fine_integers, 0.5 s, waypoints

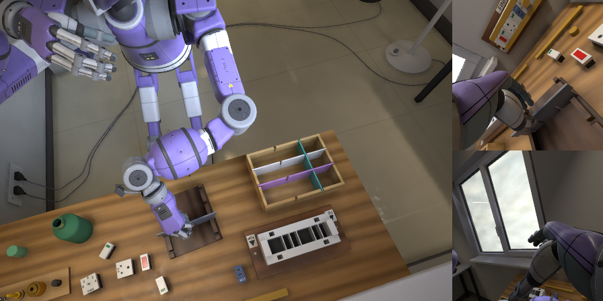R 383 36 548, 1 85 -53, 89 23 39, 96, tips 15 -12 123, 21 106 124, 4 106 125, -13 107 122. L 595 72 91, -8 32 -95, -97 -25 0, 20, tips 15 -30 125, 23 -64 126, 6 -65 126, -10 -41 66. Base. Camera 777 210 896, -44 1 -90, 12 99 -4
38290,3554,54832,-12520,-20203,-11362,9600,1497,-1203,12307,2111,10565,12424,396,10633,12532,-1254,10668,12163,59540,7202,9142,-22983,17890,3827,2020,1506,-2970,12478,2337,-6436,12586,616,-6545,12553,-1029,-4066,6572,0,0,0

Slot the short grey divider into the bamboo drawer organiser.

38297,3549,54831,-12519,-20204,-11363,9600,1492,-1200,12307,2113,10562,12425,393,10631,12533,-1256,10666,12164,59591,7137,6416,-22983,17901,3824,0,1517,-4017,12483,2346,-5090,12606,616,-5435,12563,-1027,-4045,6527,3,-3,0
